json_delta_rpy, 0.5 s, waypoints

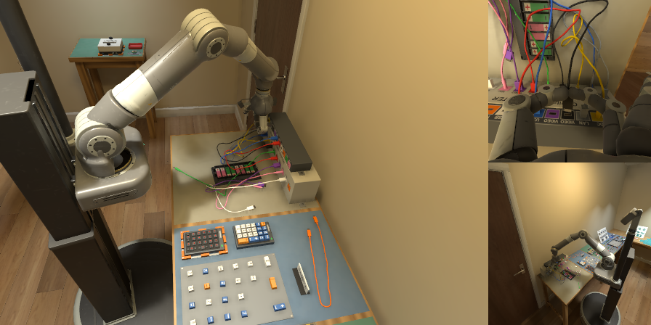R 661 193 956, 0 -1 -100, 16 99 -1, 0, tips 0 -14 158, 30 127 155, 0 7 160, -30 126 155. Base. Camera 150 -727 1716, 33 66 -68, 92 -39 7

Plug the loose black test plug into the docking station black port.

{"arm": {"position": {"x": 9.4, "y": -3.0, "z": -1.3}, "rotation": {"roll": -3.3, "pitch": 5.7, "yaw": 0.5}, "thumb": {"thumb_x": 0.0, "thumb_y": 2.5, "thumb_z": -0.8}, "index": {"index_x": 0.0, "index_y": 0.1, "index_z": -0.1}, "middle": {"middle_x": 0.0, "middle_y": -4.4, "middle_z": -2.5}, "ring": {"ring_x": 0.0, "ring_y": 0.2, "ring_z": -0.5}}}
